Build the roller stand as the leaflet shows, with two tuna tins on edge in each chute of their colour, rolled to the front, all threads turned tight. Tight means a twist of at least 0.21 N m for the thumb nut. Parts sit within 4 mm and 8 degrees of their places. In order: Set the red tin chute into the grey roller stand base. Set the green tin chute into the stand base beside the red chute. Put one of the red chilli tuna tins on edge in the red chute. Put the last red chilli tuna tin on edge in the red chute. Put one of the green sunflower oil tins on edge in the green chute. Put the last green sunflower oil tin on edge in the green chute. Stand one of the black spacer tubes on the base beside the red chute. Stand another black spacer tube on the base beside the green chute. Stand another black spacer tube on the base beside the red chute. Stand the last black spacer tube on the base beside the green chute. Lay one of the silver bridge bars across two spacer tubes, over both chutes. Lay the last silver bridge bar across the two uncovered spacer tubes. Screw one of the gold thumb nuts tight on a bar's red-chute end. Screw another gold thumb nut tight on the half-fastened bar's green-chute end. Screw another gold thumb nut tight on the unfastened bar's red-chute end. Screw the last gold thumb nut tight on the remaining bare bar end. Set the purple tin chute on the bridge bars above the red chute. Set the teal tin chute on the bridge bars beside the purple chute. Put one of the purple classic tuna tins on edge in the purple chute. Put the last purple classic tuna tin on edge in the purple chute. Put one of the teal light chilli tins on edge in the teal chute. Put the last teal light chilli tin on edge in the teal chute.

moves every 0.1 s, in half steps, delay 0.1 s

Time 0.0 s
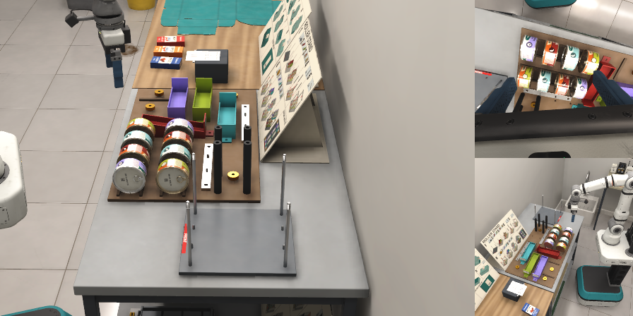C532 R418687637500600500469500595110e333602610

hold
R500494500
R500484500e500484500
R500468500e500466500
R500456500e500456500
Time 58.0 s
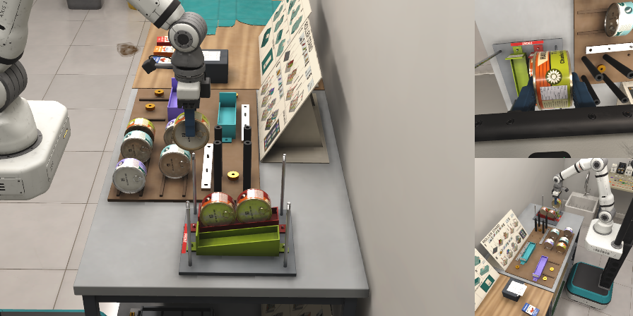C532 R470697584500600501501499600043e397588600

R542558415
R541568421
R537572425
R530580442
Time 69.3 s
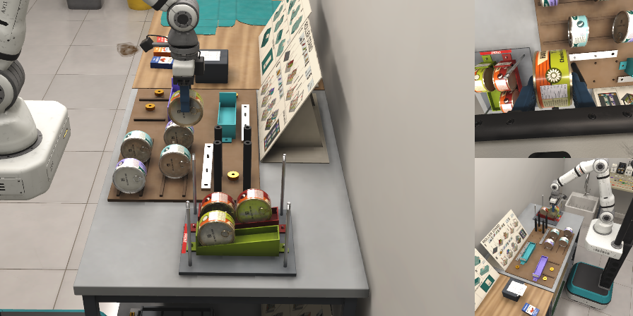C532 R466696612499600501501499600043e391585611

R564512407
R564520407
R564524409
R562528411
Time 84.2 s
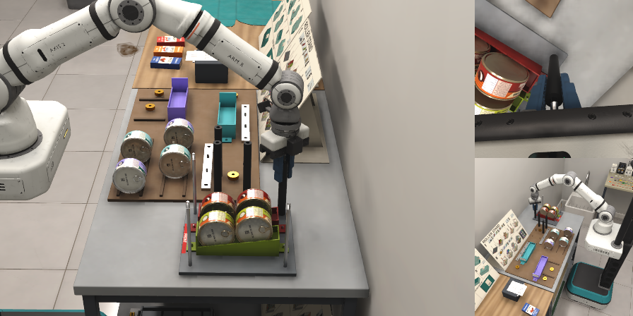C532 R521731590500600500579500561019e440628600

hold
hold
R500498500
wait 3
R498500500500500500515
hold
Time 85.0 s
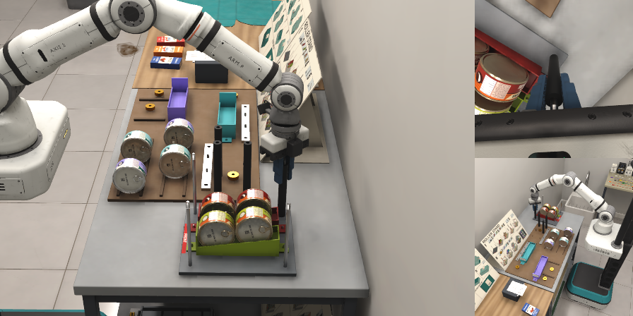C532 R521731590500600500579500561019e440628600

R500498500
hold
hold
hold
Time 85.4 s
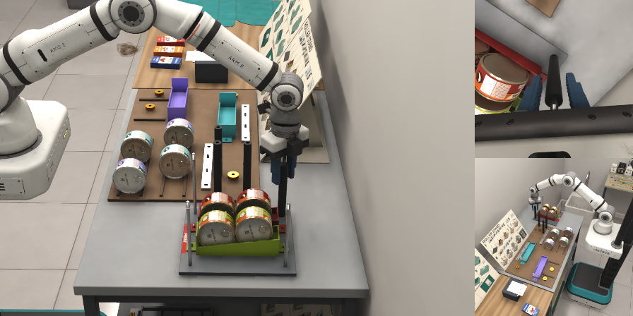C532 R521731590500600500579500561034e440628600

R498480500
R496456502
R496432502
R496422504
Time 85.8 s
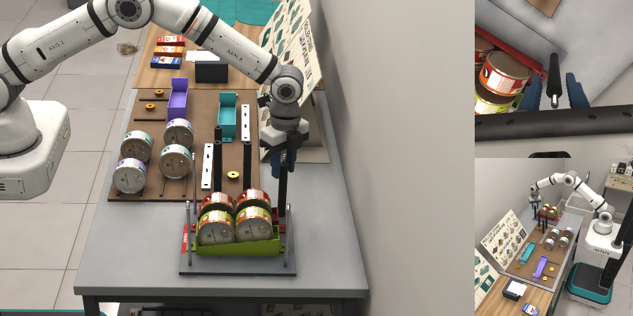C532 R520723591500600500579500561034e438624600

R483434519500508500500
R467458540500518500511
R452484560500526500500
R443504570500530502500
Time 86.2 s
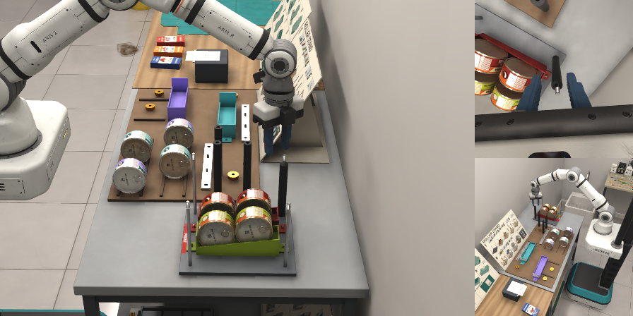C532 R514713598500600500586500551045e431614605

R439512572500530502500
R443512568500530500500
R456508553502524500500
R470506536502516500500
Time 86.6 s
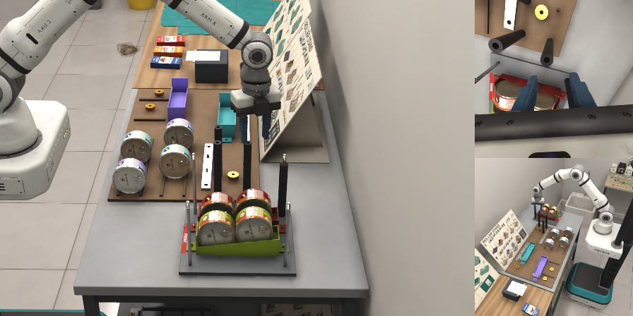C532 R502716612500600500595500532045e425607611

R485502517500508500500
hold
hold
hold
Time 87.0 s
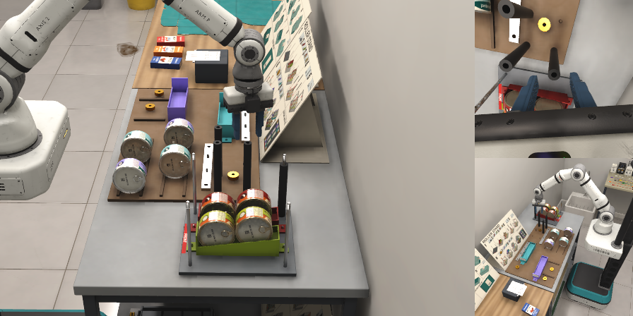C532 R500716615500600499596500528045e423606613

R500518500
R498538502502500502500
R498550502
R500552500
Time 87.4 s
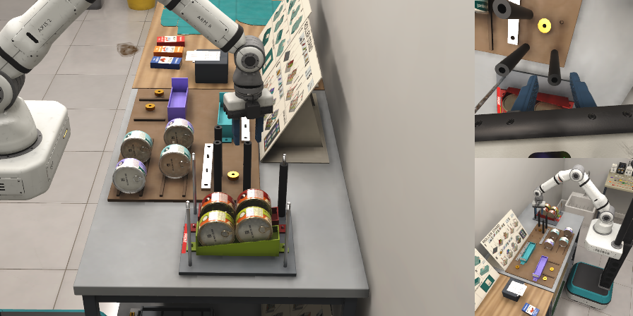C532 R500723615499600500596501528045e426609612

R498548500
R498538500
R500524500
R500514500
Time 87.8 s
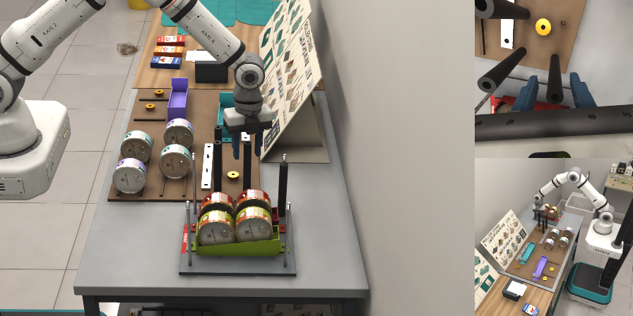C532 R500731615499600500596501528045e430613613

R500506500
hold
R500500500500500500466
hold
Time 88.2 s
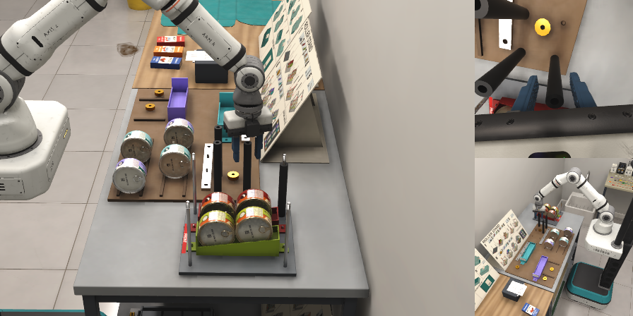C532 R500732615499600500596501528045e431613613

hold
hold
hold
hold
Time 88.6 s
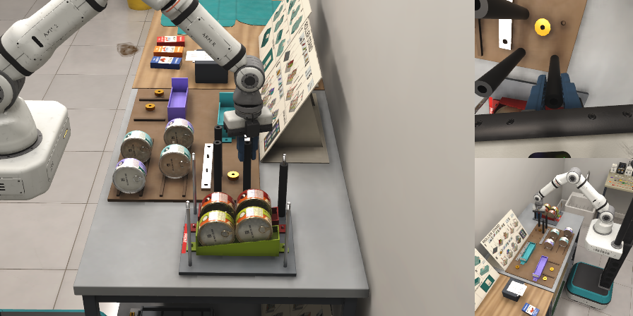C532 R500732615499600500596501528018e431613613

hold
hold
R500474500
R500446498500500500504
R500418496
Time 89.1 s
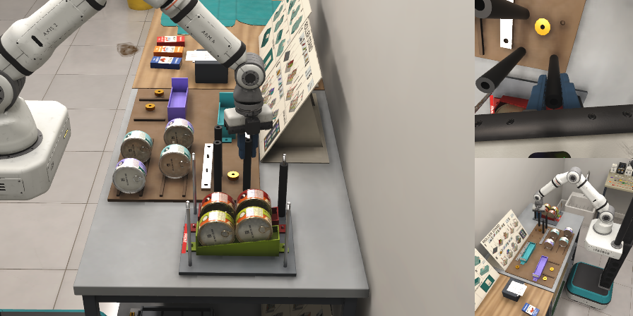C532 R500727615499600500596501528018e428610612

R501406488500504500500
R509408463500510500500
R518420439500516500500
R523430422500520500500
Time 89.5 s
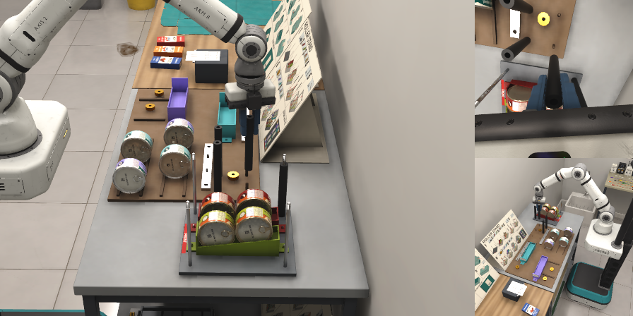C532 R502708607500600501598500522018e422604609

R524438418498522500500
R524444414498524500500
R524446412500524500500
R526452410500524500500
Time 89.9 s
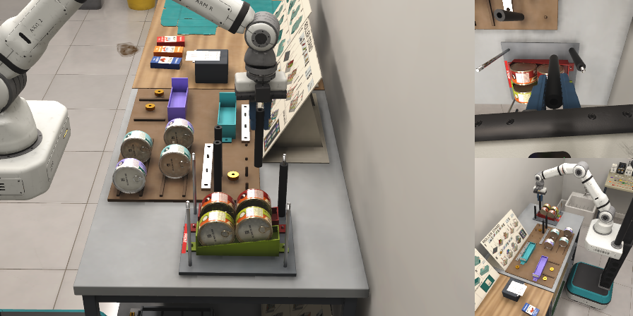C532 R507695589499600501600501504018e422605601

R526456408498524500500
R525464404498526500500
R527472402500526500500
R529478400500528500500
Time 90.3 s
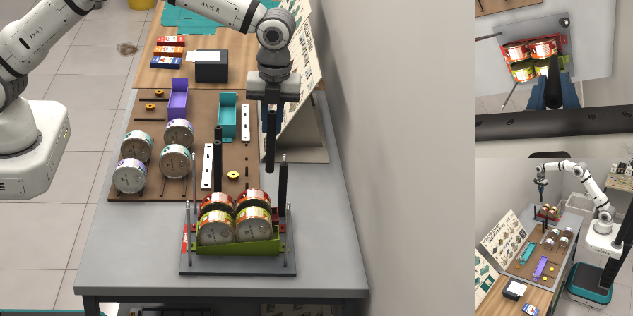C532 R513687568499600500599501485018e426611591

R527484400498528500500
R525488406498526498500
R522490414498522498500
R516494439500516500500
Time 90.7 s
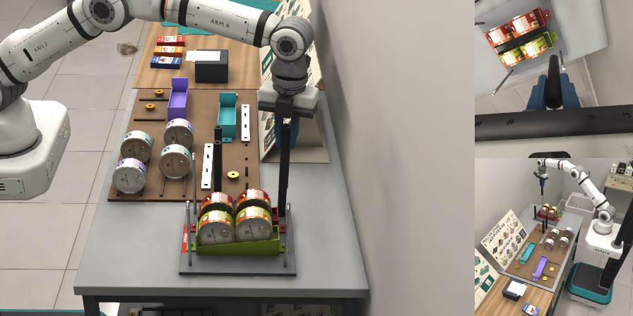C532 R519683548499600500594500466018e433624581

R511498463500510500500
R505502484
hold
R500502500
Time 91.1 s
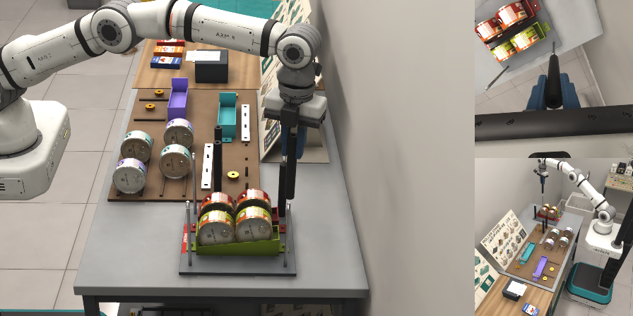C532 R521684543499600500592501462018e435629577

hold
hold
hold
hold
hold
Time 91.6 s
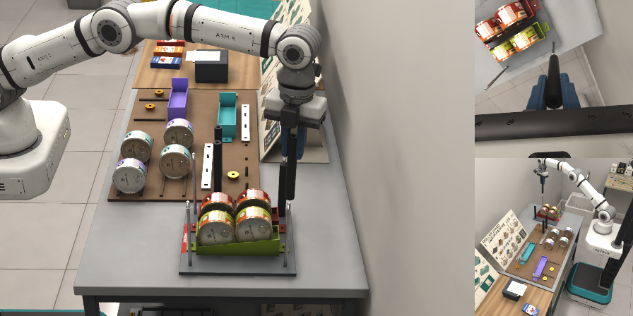C532 R521684543499600500593500462018e435630577

R498502502
R498506502
R498508502
R500510502
R500510502
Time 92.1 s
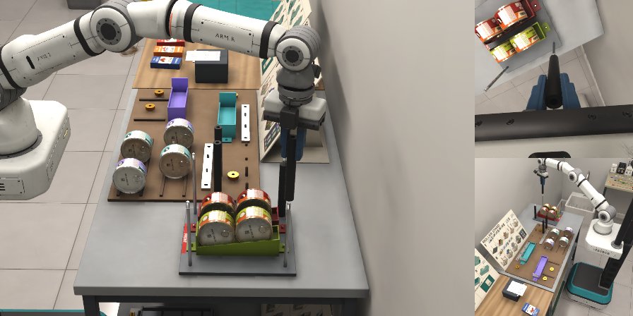C532 R521685543499600500593501462018e435629578

R498512500
R498510500
R500510500
R500510500
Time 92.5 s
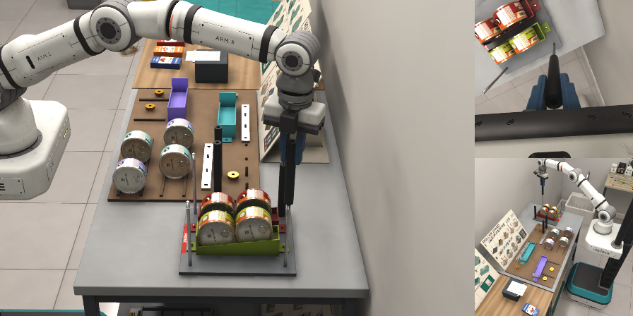C532 R521688543499600500593500462018e435629578

R500512500
R500510500
R498510500
R498510500
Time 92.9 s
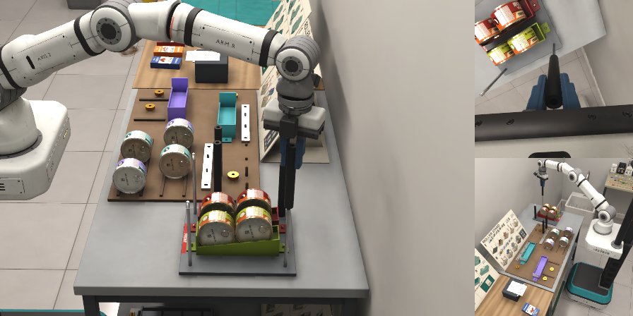C532 R521690543499600500593501462018e435629578

R500508500
R500510500
R500512500
R500500500
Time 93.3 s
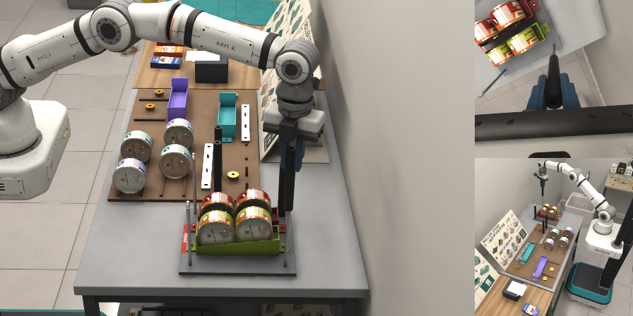C532 R521692543500600500593500462018e435629578

hold
hold
hold
hold
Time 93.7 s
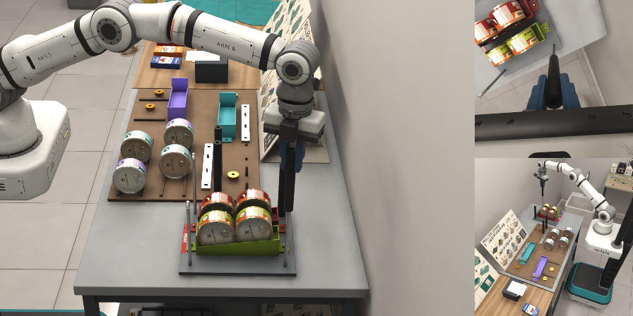C532 R521692543499600500593501462018e435629578

hold
hold
R500500498
R502500498
hold
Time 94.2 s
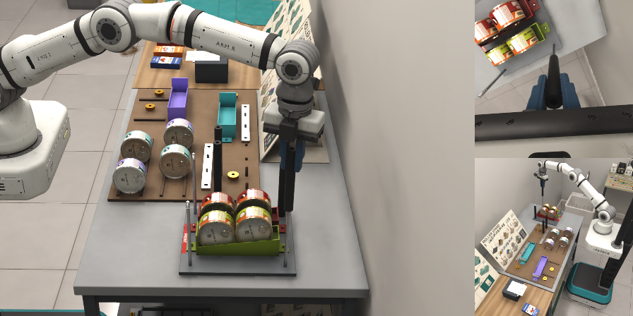C532 R521692543499600500593501462018e435629578

hold
R500498502
R498498502
hold
